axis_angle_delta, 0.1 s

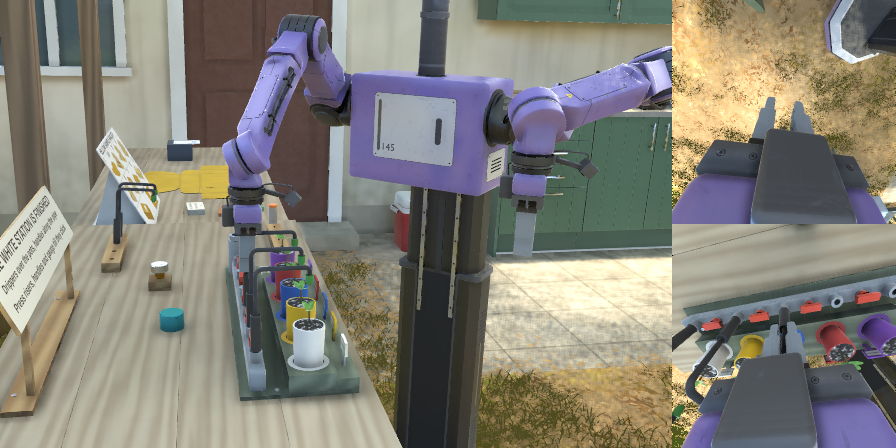R 567 -123 151, 1 0 -100, -74 -67 -1, 11. L 472 377 260, 0 0 -100, -96 -27 0, 26. Base. Camera 1622 721 626, -82 -50 -28, -53 85 2

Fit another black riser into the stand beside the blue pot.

right position: 0.0 -0.1 -1.5; rotation: -0.31 0.95 0.05 0.4; gripper: 0.0
left position: 0.2 -0.1 -0.1; rotation: 0.28 0.96 0.00 0.1
base: 0.0 0.0 0.0
